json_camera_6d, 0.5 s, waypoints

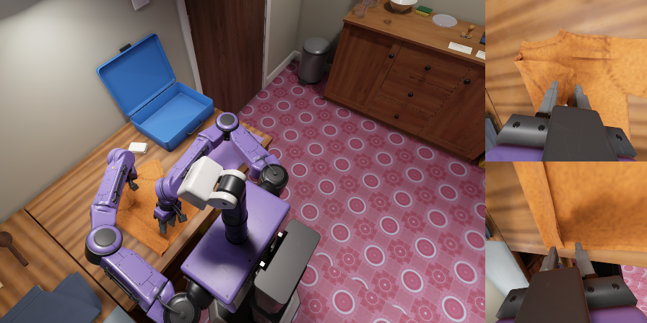R -294 254 1060, -19 78 60, 53 -43 73, 34. L -505 107 1166, -28 55 79, 83 -28 48, 32. Base. Camera 1085, -3 -55 -83
{"right": {"position": [-0.294, 0.254, 1.060], "rotation": [-0.824, -0.456, 0.335, 0.535, -0.432, 0.726], "gripper": 0.034}, "left": {"position": [-0.505, 0.107, 1.166], "rotation": [-0.486, -0.790, 0.375, 0.830, -0.281, 0.482], "gripper": 0.032}, "base": [0.000, 0.000, 0.000]}

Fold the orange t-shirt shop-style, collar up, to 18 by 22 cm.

{"right": {"position": [-0.278, 0.211, 1.058], "rotation": [-0.789, -0.490, 0.371, 0.611, -0.560, 0.560], "gripper": 0.034}, "left": {"position": [-0.506, 0.120, 1.122], "rotation": [-0.520, -0.763, 0.383, 0.843, -0.386, 0.376], "gripper": 0.032}, "base": [0.000, 0.000, 0.000]}
